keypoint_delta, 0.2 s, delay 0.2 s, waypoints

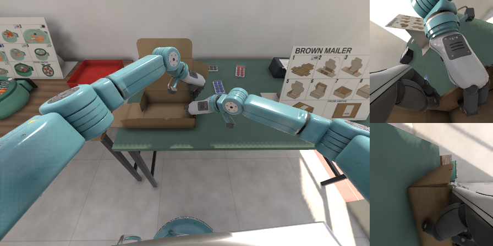R 43 481 441, -10 77 63, -99 -5 -10, 5, tips 18 40 122, 21 60 123, 4 59 124. L 39 422 477, -4 98 20, -97 1 -26, 0, tips 13 -43 125, 21 -50 125, 4 -51 123. Base. Camera 513, 0 80 61, 100 0 0

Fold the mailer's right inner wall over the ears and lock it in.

R495505511498500499507500501t500517493i500494498m500494498 L499513501497500496497501496t502492498i499504499m500499502 B500500500
